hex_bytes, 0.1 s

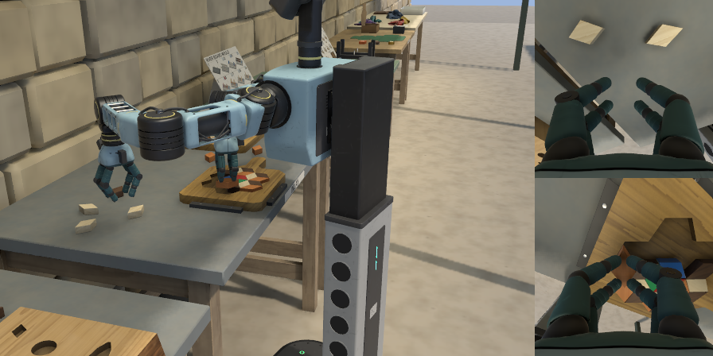R -126 593 1599, 0 100 0, -22 0 98, 5, tips 19 -11 130, 19 11 130, -19 12 130, -19 -11 130. L -390 558 1395, 0 100 0, 77 0 64, 32, tips 18 24 132, 19 -24 131, -19 -24 131, -19 23 131. Base. Camera 672, 0 35 94, 100 1 0

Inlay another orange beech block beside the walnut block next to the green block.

7FB804800800800800FFF800800800800800800800800800800800800800800800800800800B6B800800800800800800800800800800800800800800800
